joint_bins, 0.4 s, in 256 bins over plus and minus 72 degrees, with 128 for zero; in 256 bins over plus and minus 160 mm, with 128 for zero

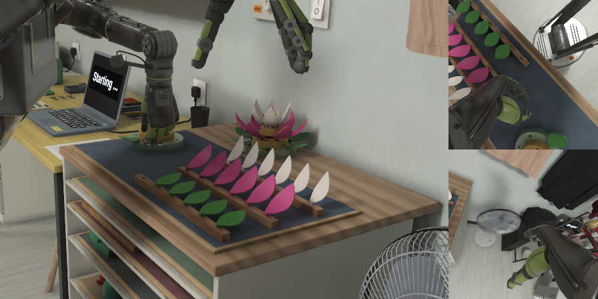R joints 80 79 -43 114 -98 93 -149, 422 -379 386, 0 -1 -100, 100 0 0, 96, tips 15 -12 123, 21 106 124, 4 106 125, -13 107 122, -28 104 102. L joints 45 75 -63 132 70 -86 -11, 270 321 95, -25 57 -78, -31 72 62, 20, tips 15 -29 125, 24 -64 125, 6 -64 125, -10 -40 66, -22 -39 60. Torso joints 454. Base. Camera 334 -1086 493, 9 95 -29, 100 -8 4

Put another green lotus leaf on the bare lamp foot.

128 128 128 128 128 128 128 255 128 128 128 128 128 128 128 128 128 128 128 128 128 128 128 133 106 134 113 128 112 189 54 128 128 128 128 128 128 128 128 128 128 128 128 128 128 128 128 128 128 128
